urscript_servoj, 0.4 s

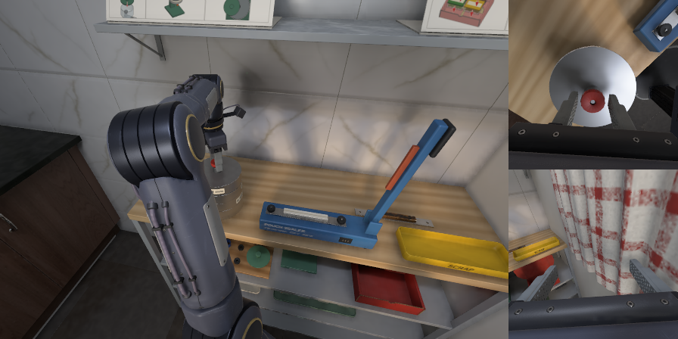R joints 69 -24 -23 124 64 84 60, 233 -432 1105, 96 9 -28, 9 -100 -1, 110. L joints 24 3 -28 80 -11 81 114, 270 567 1038, 0 0 -100, -24 -97 0, 46. Torso joints 443. Base. Head 52 40. Camera 23 68 1467, 47 60 -64, 79 -62 0
servoj([1.1974, -0.4269, -0.4027, 2.1603, 1.1218, 1.4669, 1.0494]) # right
rq_move(0) # right
servoj([0.4238, 0.0608, -0.4864, 1.3907, -0.1856, 1.4222, 1.9937]) # left
rq_move(149) # left
set_torso([0.443])
set_base([0.000, 0.000, 0.0000])
set_head([0.9037, 0.6978])

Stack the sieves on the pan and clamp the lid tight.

servoj([0.4235, 0.0599, -0.4860, 1.3917, -0.1861, 1.4234, 1.9956]) # left
rq_move(242) # left
set_base([0.000, 0.000, -0.0004])
set_head([0.9020, 0.6980])
